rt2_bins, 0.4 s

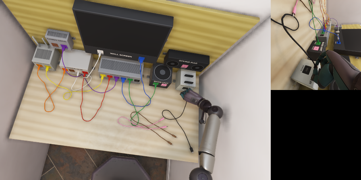R 707 -322 110, 73 -9 -68, 10 99 -3, 4, tips 17 33 106, 19 60 108, 6 45 62, -10 44 56, -22 42 50. Base. Camera 313 88 1158, 33 -7 -94, 11 -99 11

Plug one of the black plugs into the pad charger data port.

0 132 128 98 134 132 126 255 128 128 128 128 128 128 128 128 128 128 128 128 128 128 128 128 128 128
